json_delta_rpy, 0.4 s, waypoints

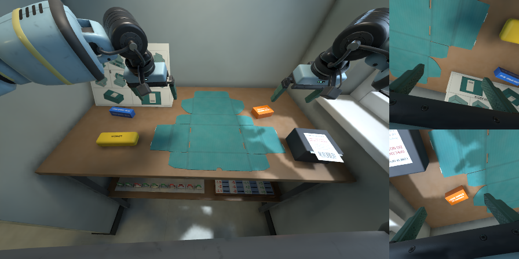R 576 -356 189, 33 -2 -94, 8 100 0, 110. L 609 111 188, 33 -7 -94, 7 100 -6, 110. Base. Head -2 49. Camera 209 -3 456, 66 -3 -75, -4 -100 0

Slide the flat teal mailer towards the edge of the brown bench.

{"right": {"position": {"x": 0.0, "y": -0.1, "z": 0.1}}, "left": {"position": {"x": 3.0, "y": 8.8, "z": 1.0}, "rotation": {"roll": 3.7, "pitch": -0.5, "yaw": -0.4}}, "base": {"forward": -0.1, "left": -0.1, "turn_left": 0.0}, "head": {"pan": 0.1, "tilt": 0.0}}
